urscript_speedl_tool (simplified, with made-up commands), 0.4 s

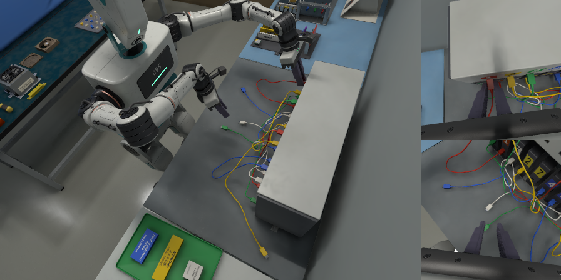R -44 821 637, 33 94 8, 23 0 -97, 30. L 277 781 731, 36 92 -19, -47 0 -88, 16. Base. Camera 968, -11 85 52, 99 13 0

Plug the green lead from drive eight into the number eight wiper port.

right: speedl(in_tool([-0.005, 0.007, 0.024, 0.22, 0.00, -0.61]), a=5)
right: rq_move(195)
left: speedl(in_tool([0.001, 0.000, 0.001, 0.00, 0.00, 0.00]), a=5)
left: rq_move(195)
set_base([0.000, 0.000, 0.000])
